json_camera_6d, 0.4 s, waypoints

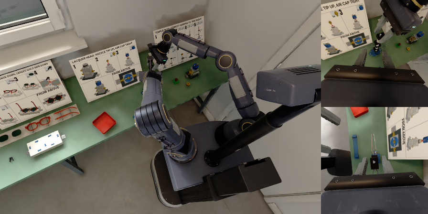R -55 -239 1179, -47 58 67, -50 -80 34, 40. L -62 -180 1086, -12 -28 95, 99 0 13, 42. Base. Camera 1949, 11 -44 -89
{"right": {"position": [-0.055, -0.239, 1.179], "rotation": [-0.729, 0.169, -0.664, -0.496, -0.799, 0.340], "gripper": 0.040}, "left": {"position": [-0.062, -0.180, 1.086], "rotation": [0.033, -0.961, -0.274, 0.992, -0.002, 0.127], "gripper": 0.042}, "base": [0.000, 0.000, 0.000]}

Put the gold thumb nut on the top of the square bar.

{"right": {"position": [0.010, -0.266, 1.167], "rotation": [-0.767, 0.078, -0.637, -0.385, -0.850, 0.360], "gripper": 0.040}, "left": {"position": [-0.056, -0.180, 1.094], "rotation": [0.044, -0.966, -0.253, 0.993, 0.014, 0.120], "gripper": 0.042}, "base": [0.000, 0.000, -0.001]}
